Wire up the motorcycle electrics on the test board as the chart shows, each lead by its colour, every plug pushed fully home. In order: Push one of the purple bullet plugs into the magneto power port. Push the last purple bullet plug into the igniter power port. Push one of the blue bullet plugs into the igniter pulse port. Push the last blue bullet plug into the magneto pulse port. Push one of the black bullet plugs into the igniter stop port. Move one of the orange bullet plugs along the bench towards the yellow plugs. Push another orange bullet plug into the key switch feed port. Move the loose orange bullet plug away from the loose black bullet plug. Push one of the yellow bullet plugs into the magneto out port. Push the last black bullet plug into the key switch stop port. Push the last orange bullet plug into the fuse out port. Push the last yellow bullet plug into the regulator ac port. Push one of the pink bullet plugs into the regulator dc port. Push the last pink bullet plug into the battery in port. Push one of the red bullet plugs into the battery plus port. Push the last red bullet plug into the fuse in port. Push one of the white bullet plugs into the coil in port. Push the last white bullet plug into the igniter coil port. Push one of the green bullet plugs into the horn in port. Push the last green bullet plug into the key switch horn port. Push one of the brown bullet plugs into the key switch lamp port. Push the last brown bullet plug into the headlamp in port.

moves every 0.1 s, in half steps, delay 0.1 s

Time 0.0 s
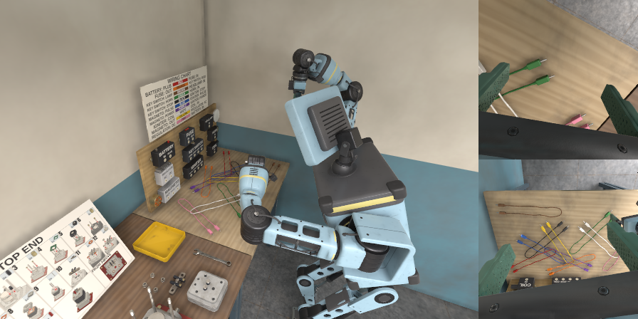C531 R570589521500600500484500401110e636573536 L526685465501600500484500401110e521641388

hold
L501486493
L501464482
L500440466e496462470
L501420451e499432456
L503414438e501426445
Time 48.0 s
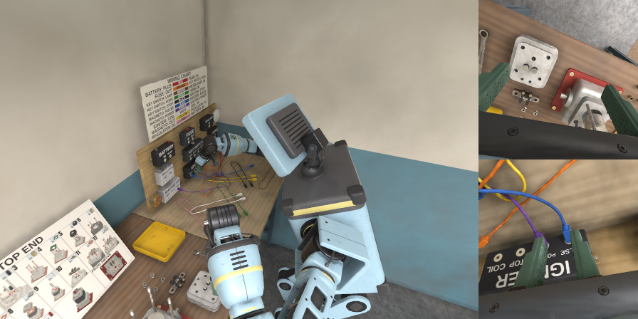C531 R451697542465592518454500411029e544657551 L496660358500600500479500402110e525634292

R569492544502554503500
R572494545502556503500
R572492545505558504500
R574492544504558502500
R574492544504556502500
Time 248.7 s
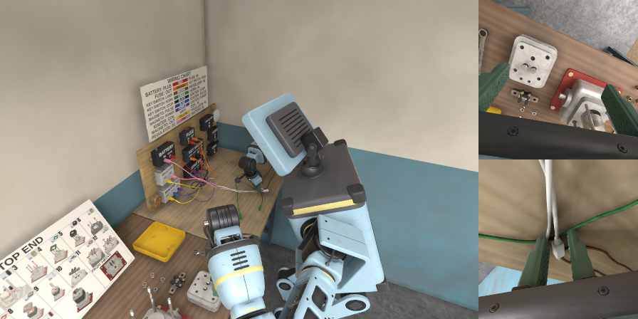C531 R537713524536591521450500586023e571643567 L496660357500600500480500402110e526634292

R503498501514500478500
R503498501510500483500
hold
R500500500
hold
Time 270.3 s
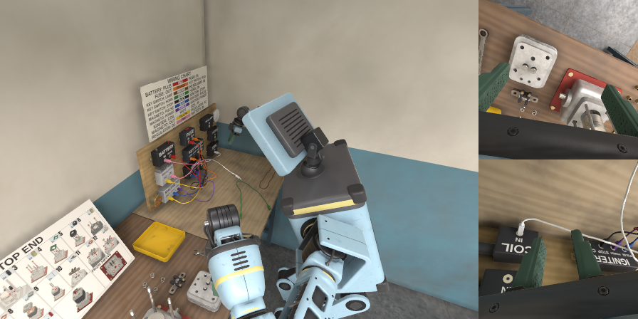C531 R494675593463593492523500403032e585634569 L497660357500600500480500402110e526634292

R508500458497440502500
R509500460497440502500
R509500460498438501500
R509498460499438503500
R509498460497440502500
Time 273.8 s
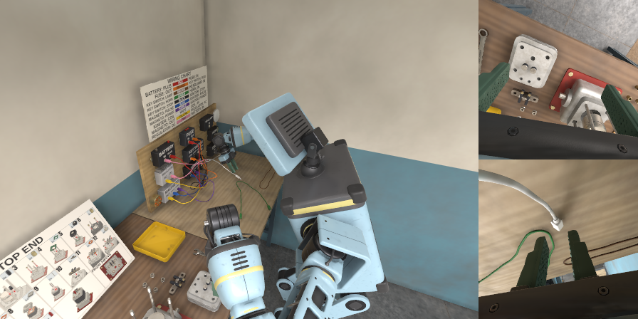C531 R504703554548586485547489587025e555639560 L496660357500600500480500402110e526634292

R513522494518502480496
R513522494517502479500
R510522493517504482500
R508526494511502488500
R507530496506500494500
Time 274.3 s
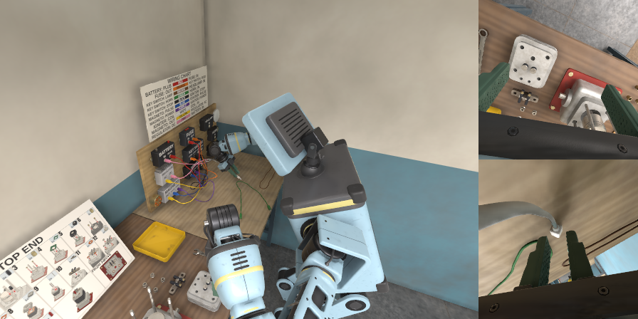C531 R507709552563578497545467583021e548642556 L496660357500600500480500402110e526634292

R503520498
R502506499502500499500
hold
R500502500500500500479
hold
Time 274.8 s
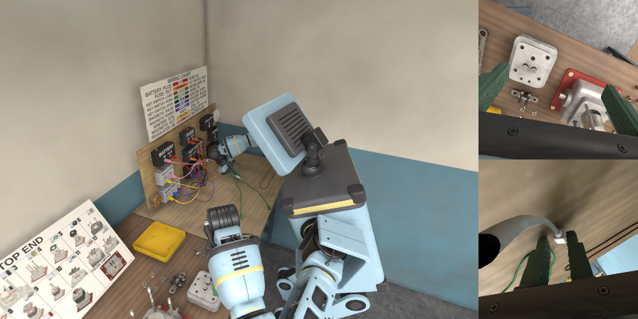C531 R508712551564576498544464582021e546644555 L497660357500600500480500402110e526634292

hold
hold
hold
hold
hold
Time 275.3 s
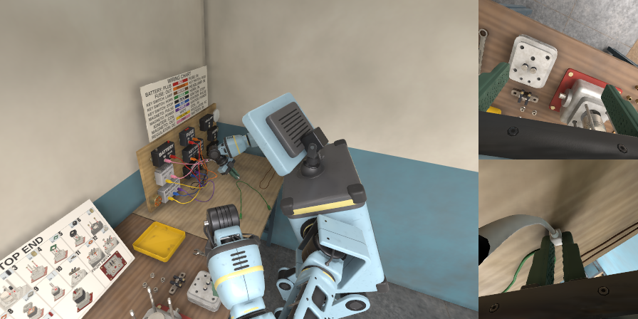C531 R508712551564577498544465582011e546644555 L497660357500600500480500402110e526634292

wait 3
R501486502490504507500e517484510
R502470503480506516500
R502460503474508522500
R503456501472512523500
R501454502476520521500
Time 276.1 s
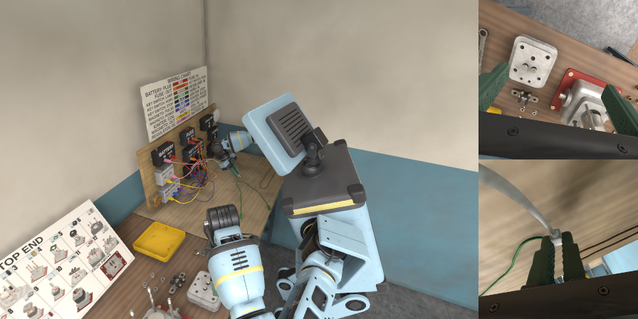C531 R509707552556582486551480584011e553641559 L497660357500600500480500402110e526634292

R499456506482530520500
R500462507490540514500
R501466509497548507500
R498468508499554503500
R497470509501554502500
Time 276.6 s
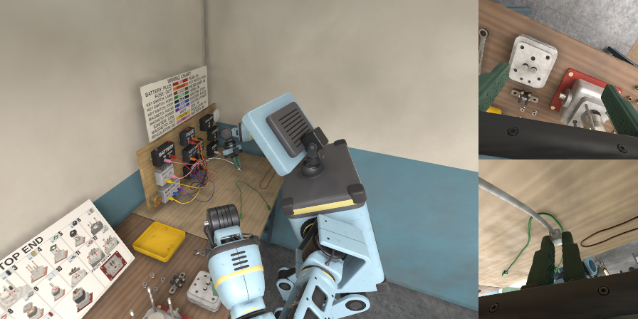C531 R509696553533586461576500565011e567639565 L497660357500600500480500402110e526634292

R498470511503554501500e542488512
R498470511503554501500
R497474509502554499500
R495478511500556500500
R491486508498554501500
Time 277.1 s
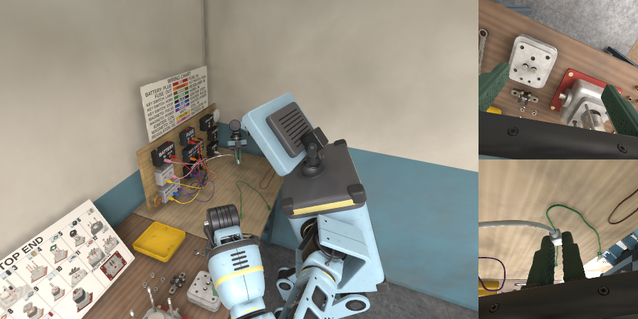C531 R508688556509587452598500518011e579637568 L497660357500600500480500402110e526634292

R489492505497554499500
R488496503497554499500
R486498505496554501500
R486500505496556501500
R486500505496556501500
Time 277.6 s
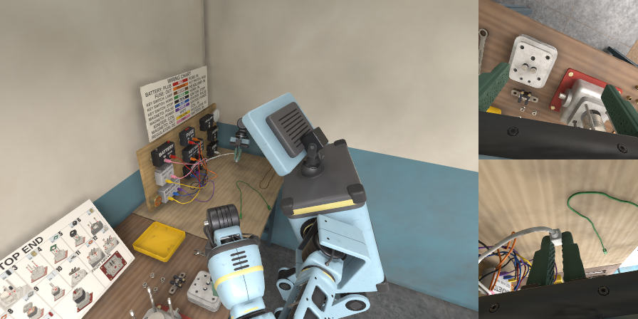C531 R505685558483586452594500467011e590639570 L496660357500600500480500402110e526634292

R487500506497554502500
R487500506495554503500
R486500507495554503500
R486500507497554502500
R485502506497554502500
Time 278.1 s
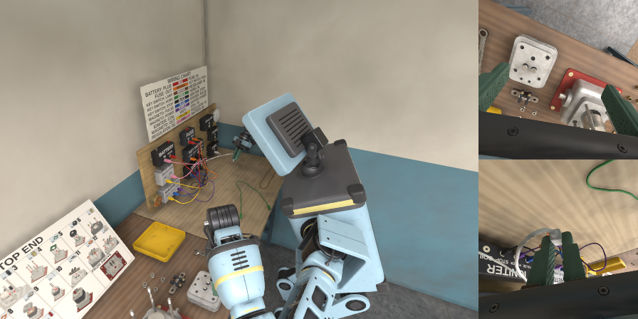C531 R501685560459584464566500425011e601641570 L497660357500600500480500402110e526634292

R482504505498554504500
R479506505497552507500
R477506501497548507500
R476508500498546504500
R476510500499546506500
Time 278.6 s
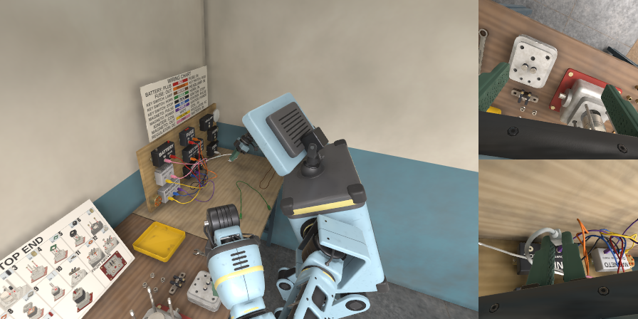C531 R496686561442581487522500403011e605642569 L497660357500600500480500402110e526634292

R476510500499546506500
R477510498499544506500
R478508500502542506500
R479508502502540506500
R482508502501534504500e467492501 Le501500502
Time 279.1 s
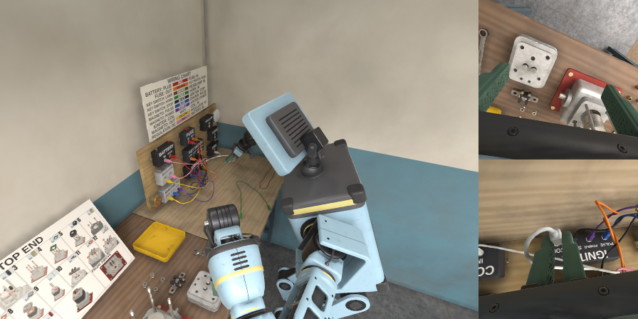C531 R489689561437577512481500402011e599642570 L497660357500600500480500402110e526634292

R487506502501526504500e472490502
hold
R500502500500504500500
hold
hold
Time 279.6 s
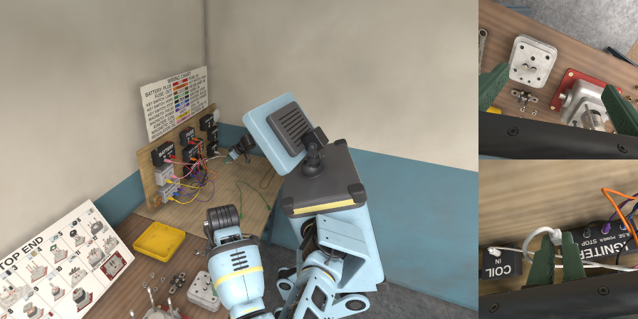C531 R486690561439575524463500407011e594641570 L496660357500600500480500402110e526634292

R484516501
R467532505501500502500
R456540506502500503500
R450542508501500504500
R446538510501500504500e445498494
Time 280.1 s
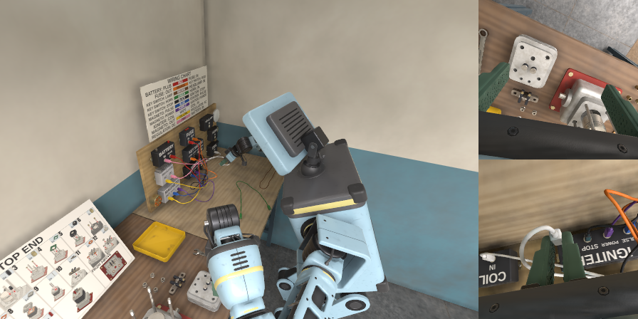C531 R480696562438574525463500407011e588642570 L496660357500600500480500402110e526634292

R445532511502500503500
R446518513
R449514513
R456508513
R463504510
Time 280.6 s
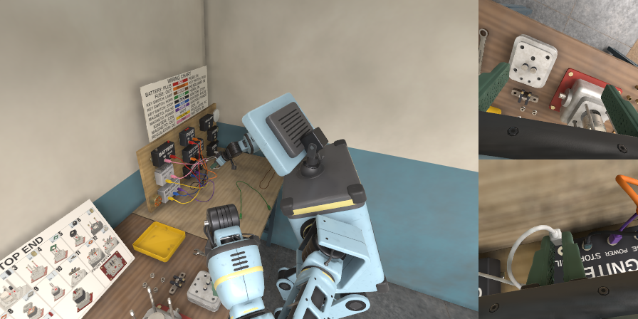C531 R466703565436573525463500407011e574642567 L496660357500600500480500402110e525634292

R480500506
hold
hold
R500500500
R498500501
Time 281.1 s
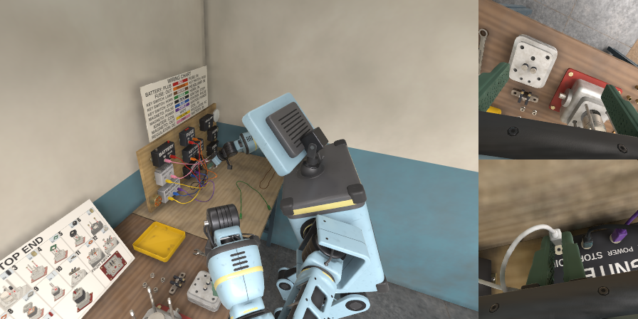C531 R461704567436573525463500407011e569642566 L497660357500600500480500402110e525634292

R496494508501500504500
R492490513502500506500
R487496513
R484502508
R484504508
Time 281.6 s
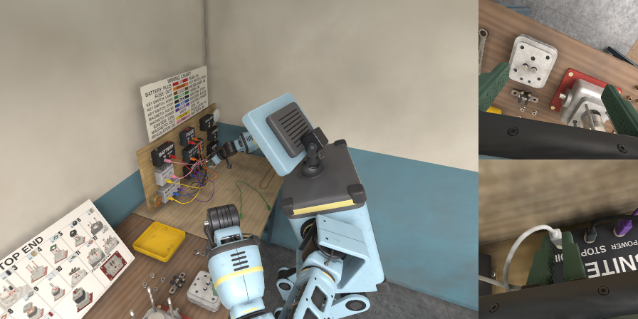C531 R459703569434571526463500407011e569642566 L497660357500600500480500402110e526634292

R484504508
R486504507
R487502506
R492500503
hold
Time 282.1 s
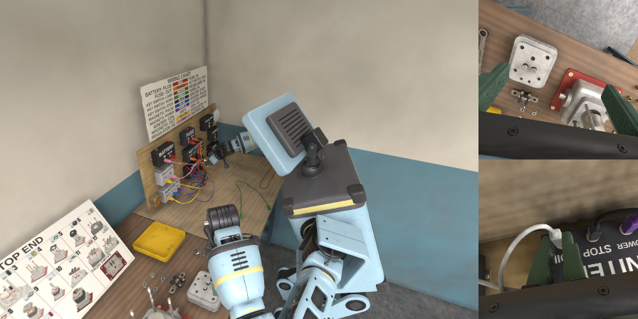C531 R455703571434571526463500407011e565643565 L497660357500600500480500402110e526634292

hold
R491500504
R483500507501502502500
R480500509
R478500510
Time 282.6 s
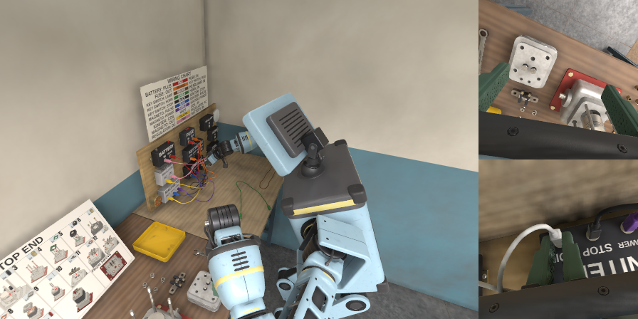C531 R454703571435571527463500407011e564643564 L497660357500600500480500402110e526634292

R480500509501500504500
hold
hold
hold
R486502507503500508500
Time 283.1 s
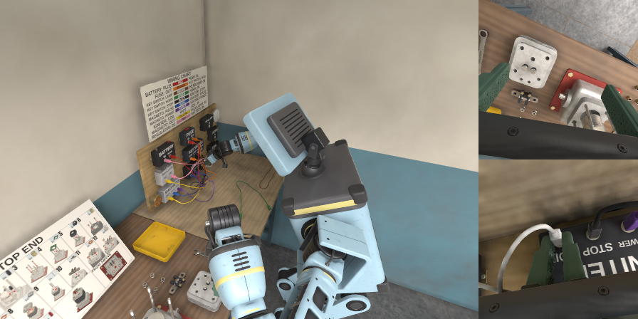C531 R453704571434571526463500407011e563643564 L497660357500600500480500402110e525634292

R489502505504500509500e503498501
R487500506499502498500
R486498507495500486500
R486500507501500497500
R485502506505502511500
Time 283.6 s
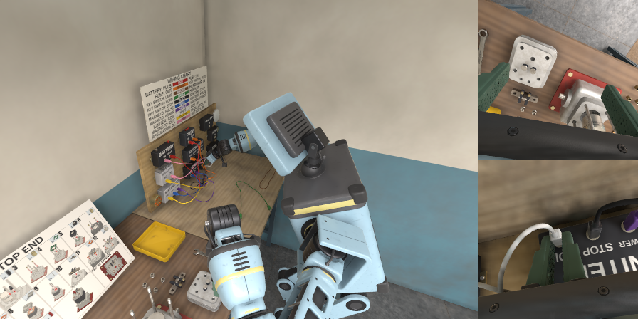C531 R453703572437573525463500407011e562642563 L497660357500600500480500402110e526634292

R483500507
R483498507499500503500
hold
hold
R487498506502500503500
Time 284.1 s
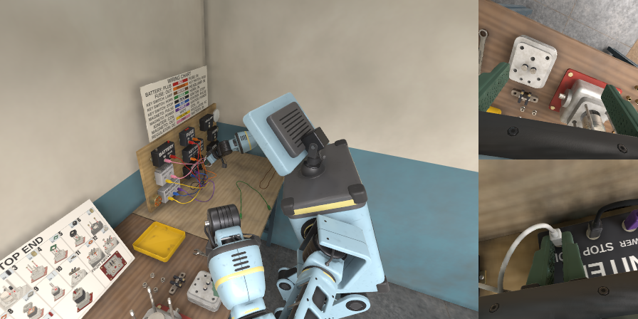C531 R452704572434571526463500407011e562642564 L497660357500600500480500402110e526634292

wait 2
R491498504501500502500
R497498502
R502498499500500500500
R506498498
hold
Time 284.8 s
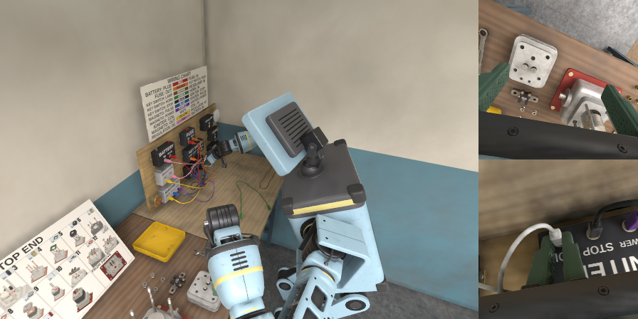C531 R452704572434571526463500407011e562642564 L496660357500600500480500402110e526634292

R505498497499500498515
hold
hold
hold
R500500500
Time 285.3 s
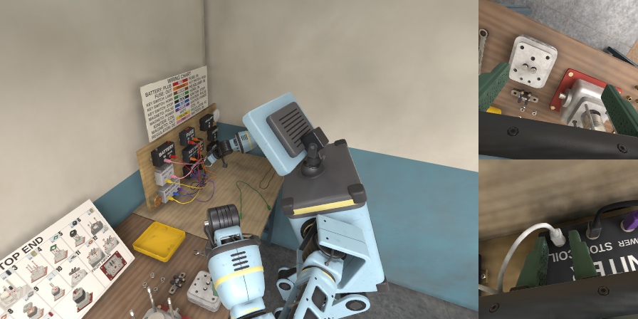C531 R453703571435571526463500407026e563642564 L497660357500600500480500402110e526634292

R506488498498500494500
R514476495495500486500
R515472494493500483500
R515478494492500481503
R514484493493500478500
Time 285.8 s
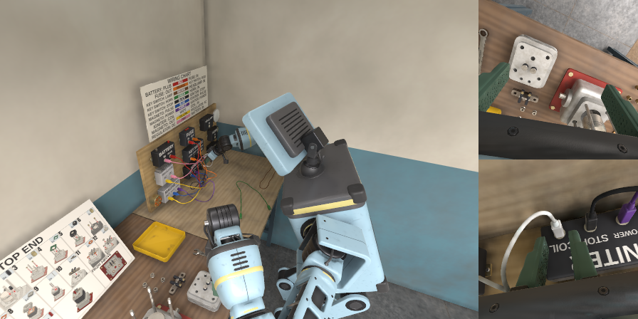C531 R456699571442578523463500407026e563639564 L497660357500600500480500402110e526634292

R514490493494500480500e486480493
R513492494494500485500
R509494496494500487500
hold
R502500499
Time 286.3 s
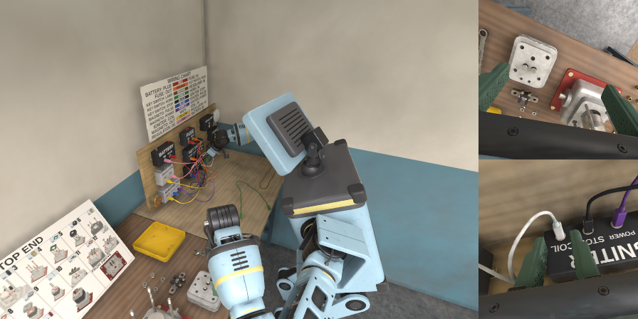C531 R459696569454587518463500407029e561636563 L497660357500600500480500402110e526634292

hold
hold
R519490489500498500500
R539480476500494500500
R560470464500490500500
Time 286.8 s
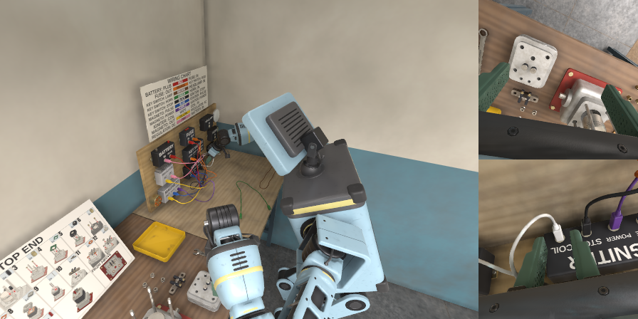C531 R462695567454587517464500407029e562635563 L496660357500600500480500402110e526634292

R575464454499486498500
R582460450499484498500
R584460446500484500500
R586460445500484500500
R584460446501484497500
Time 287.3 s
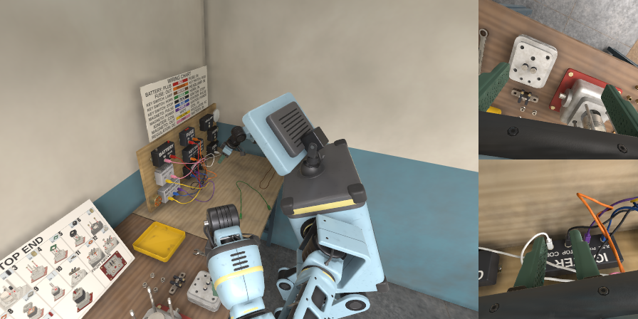C531 R482685554452587511477500403029e581636569 L496660357500600500480500402110e526634292

R581462441501480497500
R578464433499472498500
R567470424499460498500
R551476415499450498500
R528486413499444498500
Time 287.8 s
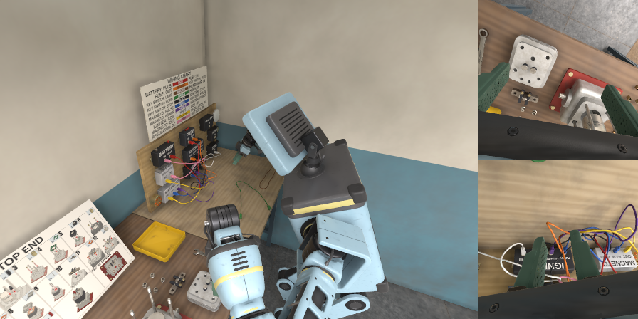C531 R502675536452588499504500400029e597638570 L497660357500600500480500402110e526634292

R511496416499440498500
R502500417499438498500
R503500418501440497500
R504500420501440497500
R502500421500440500500
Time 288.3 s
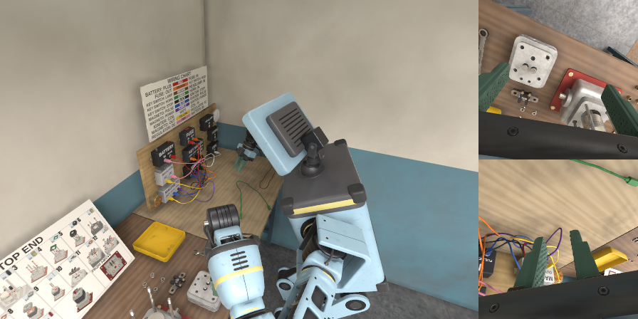C531 R505674513461588474556500417029e592636570 L497660357500600500480500402110e526634292

R503500423500440500500
R506502423500440500500
R508512422500440500500
R512530424499442498500
R515556432500450500500
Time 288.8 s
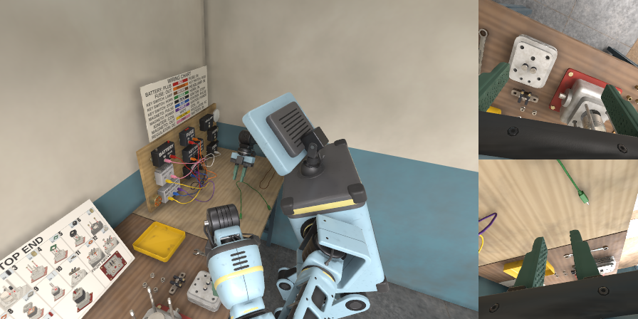C531 R506676491482589458592500461029e575634567 L497660357500600500480500402110e526634292

R517578443500458500500e449480481
R519586456500468500500
R518582469501478502500
R516568477500486500500
R510542486500492500500
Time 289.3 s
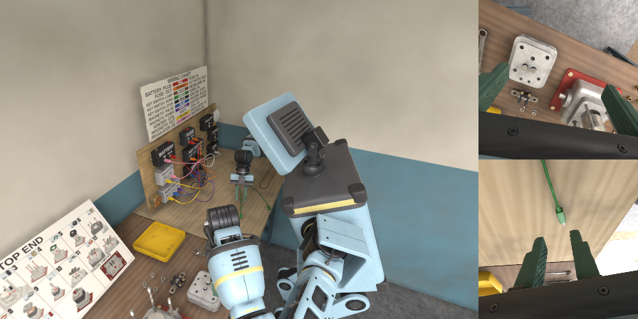C531 R511697478497589455600500493029e561635563 L497660357500600500480500402110e526634292

R504522492500496500500
hold
hold
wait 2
R499514491493498500497
R498530479486498500494e494518499
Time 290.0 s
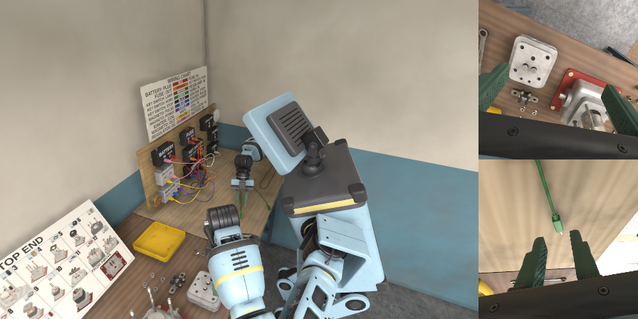C531 R512701476498589454600500495029e559637562 L497660357500600500480500402110e526634292

R499544474483498500500e491526497
R499544474483498500500
R501538480488498501500
R500530490494498502500
R499516496
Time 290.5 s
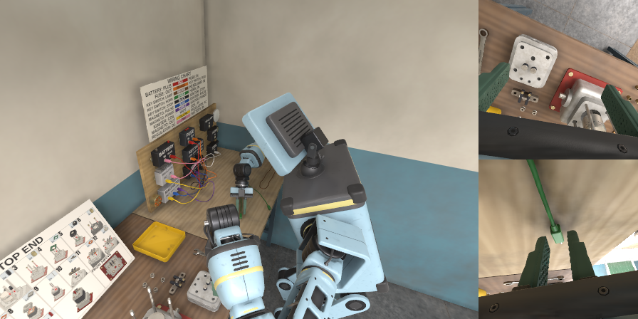C531 R511712471499582443600500498023e557644561 L496660357500600500480500402110e526634292

hold
hold
R500502500500500500477
hold
hold
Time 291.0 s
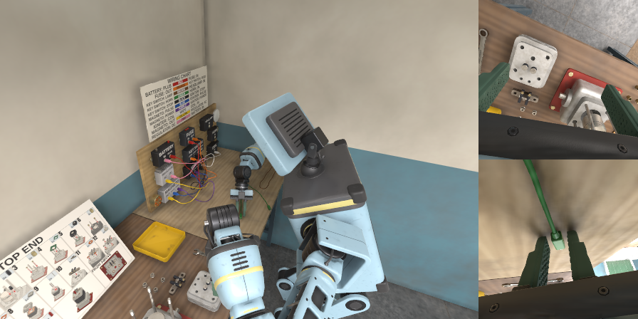C531 R511713470499581442600500498020e557645561 L497660357500600500480500402110e526634292

hold
hold
hold
R503478501
R502452503502502499500
R495434518500508500500
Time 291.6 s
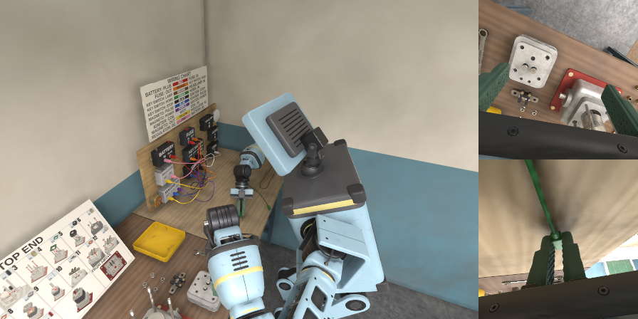C531 R511710470498581442600500498011e557645561 L496660357500600500480500402110e526634292

R490434538500516500500e545472520
R481448568499528498500e567476527
R475468592499538498500e581492527 Le503498501
R470480602500542500500e584502525
R470480605500542500500e577500518
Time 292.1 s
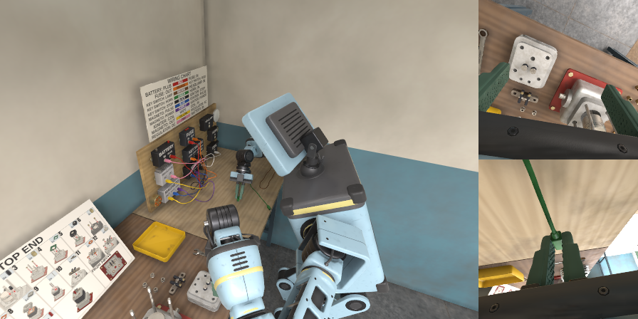C531 R507697487485581444596500474011e571640567 L497660357500600500480500402110e526634292

R471484607500542500500
R471482607500544500500
R469482608500544500500
R469482608500544500500
R472484608500544500500
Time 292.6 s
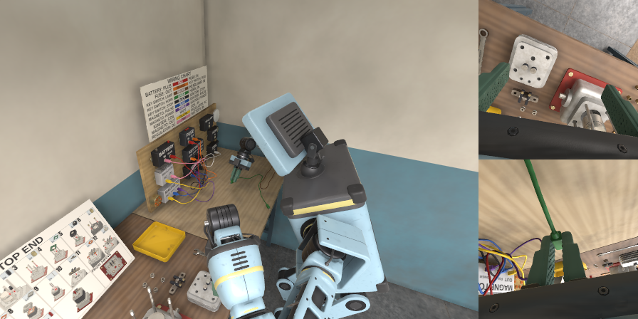C531 R499692517464581454578499437011e590641570 L497660357500600500480500402110e526634292

R472482608501544502500
R473482610501542502500
R473482610500542500500
R473482610500544500500
R471482611502544499500
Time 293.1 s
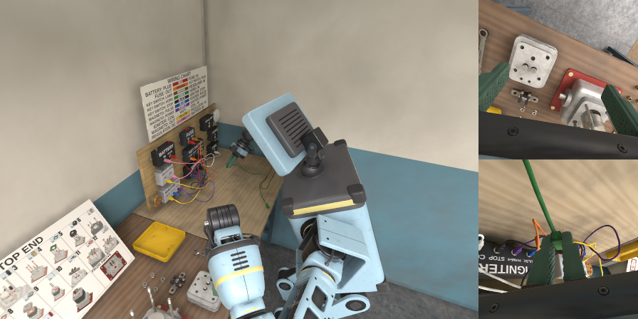C531 R492687547448581472546499411011e598641570 L497660357500600500480500402110e526634292

R473482610502544499500
R473480610501544502500
R473482610501544502500e482490502
R473482610500544500500e474486501
R471480611500542500500e467486501
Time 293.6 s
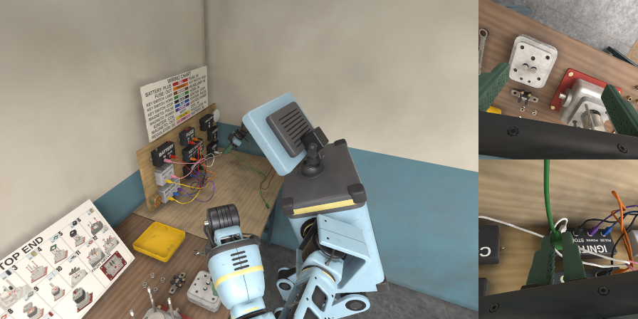C531 R486681578441581496507499400011e595640570 L497660357500600500480500402110e526634292

R474482612502544499500e461488500
R475482606503542501500e454486497
R477482598503538501500
R481486576500530500500
R488492549500520500500
